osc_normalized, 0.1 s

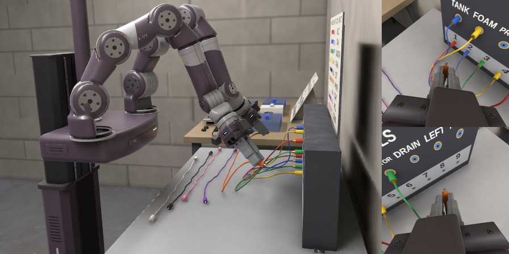R 517 -81 164, 64 -29 -71, -39 -92 1, 12. L 503 245 176, 52 49 -70, 55 -82 -16, 12. Base. Camera 641 -1209 510, -26 94 -21, 96 26 -3

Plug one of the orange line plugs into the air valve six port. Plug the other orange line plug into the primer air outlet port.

[0.048, 0.051, 0.038, -0.003, 0.001, 0.116, 1.00, 0.039, -0.031, 0.024, 0.013, 0.009, -0.091, 1.00, 0.000, 0.000, 0.000]
